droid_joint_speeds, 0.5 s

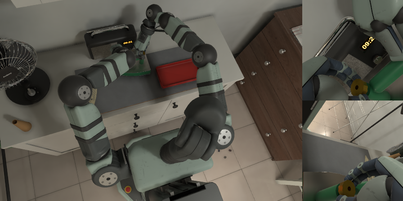R joints 118 6 34 51 -9 -88 -105, 547 -62 148, 1 -1 -100, -66 75 -1, 21, tips 13 22 104, 20 56 105, 5 55 105, -8 35 47. L joints 136 7 52 99 55 -4 3, 547 50 149, 0 -1 -100, -100 -8 0, 20, tips 13 -23 104, 20 -57 105, 5 -55 105, -9 -36 47. Torso joints 630. Base. Camera 42 139 1016, 28 -18 -94, -30 -95 10

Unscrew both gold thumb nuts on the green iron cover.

[0.20, 0.19, 0.03, 0.46, 0.19, 0.56, 0.34, 0.71, 0.003, -0.019, 0.004, 0.001, 0.010, 0.001, 0.000, 0.010, 0.002, 0.000, 0.000, 0.000, 0.00, 0.27, -0.07, 0.09, -0.43, 0.00, -0.72, 0.73, -0.004, 0.021, 0.005, 0.002, -0.015, 0.003, 0.000, -0.011, 0.002, 0.000, 0.000, 0.000, 0.000, 0.000, 0.000, 0.000]
